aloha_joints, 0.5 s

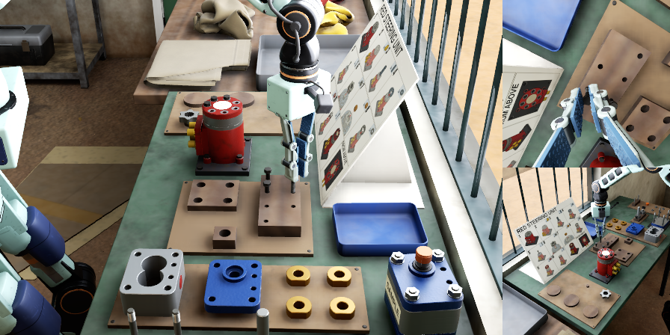R joints 5 49 -17 83 17 51 34, 584 -156 910, 0 1 -100, -88 -48 0, 12. Torso joints 400. Base. Camera 314 -1095 1527, 16 83 -53, 98 -21 -2
[0.087, 0.853, -0.295, 1.447, 0.294, 0.891, 0.600, 0.09, 0.400, 0.000, 0.000, 0.000]

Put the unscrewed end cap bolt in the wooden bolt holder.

[0.091, 0.870, -0.290, 1.451, 0.298, 0.868, 0.596, 0.05, 0.400, 0.000, 0.000, 0.000]
